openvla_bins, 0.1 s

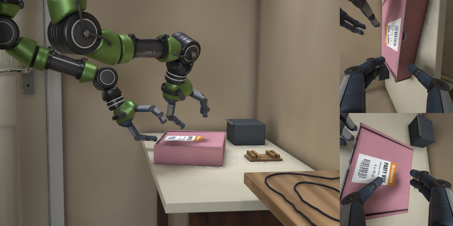R 68 14 1593, 41 72 56, 86 -50 2, 59, tips 0 -38 146, 12 37 147, -12 37 147. L -41 51 1698, 89 44 -7, -43 89 18, 49, tips 0 34 146, 12 -32 147, -12 -32 147. Base. Camera 366, 1 -99 -14

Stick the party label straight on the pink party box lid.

119 128 114 128 128 128 141 128 128 128 128 128 128 128 128 128 130 115 141 128 128 128 141 128 128 128 128 128 128 128 128 128 128 128 128
